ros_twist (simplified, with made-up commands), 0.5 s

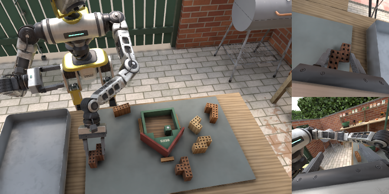R 352 -102 283, -9 99 -7, 100 9 -2, 110. L 658 -20 88, 65 -12 -75, -17 -98 0, 58. Base. Camera 1074 68 916, -61 20 -77, 29 96 2

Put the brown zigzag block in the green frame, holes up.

right_twist: {linear: {x: 0.000, y: 0.000, z: 0.000}, angular: {x: 0.00, y: 0.00, z: 0.00}}
right_gripper: {position: 0.110}
left_twist: {linear: {x: -0.033, y: 0.130, z: 0.157}, angular: {x: 0.00, y: 0.00, z: 0.02}}
left_gripper: {position: 0.048}
cmd_vel: {linear: {x: 0.000, y: 0.000}, angular: {z: 0.000}}
